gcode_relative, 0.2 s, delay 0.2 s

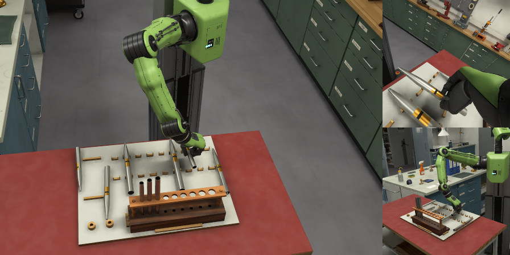R 392 -285 988, -16 -5 -99, 26 96 -9, 12, tips 15 32 124, 23 59 125, 6 59 125, -9 36 63. Base. Camera 1262 -987 2167, -57 46 -68, 58 81 6

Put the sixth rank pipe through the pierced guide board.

G91 G1 X-0.3 Y0.2 Z0.2 A0.0 B0.0 C0.0 S0.3
